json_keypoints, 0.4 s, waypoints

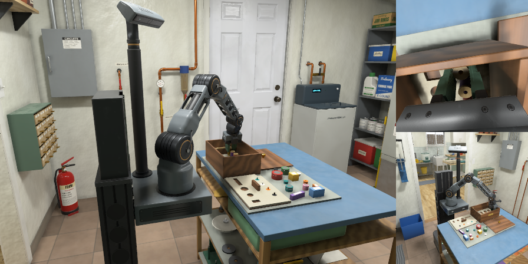R 444 374 73, 0 26 -97, 100 1 0, 26. Base. Camera -107 -965 561, 25 93 -26, 96 -26 -1
{"arm": {"points": [444.4, 343.4, 188.6, 421.5, 373.9, 72.5, 467.3, 374.6, 72.7]}, "base": [0.0, 0.0, 0.000]}

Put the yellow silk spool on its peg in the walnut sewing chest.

{"arm": {"points": [444.6, 343.2, 183.4, 416.0, 374.2, 67.5, 472.8, 374.5, 67.5]}}
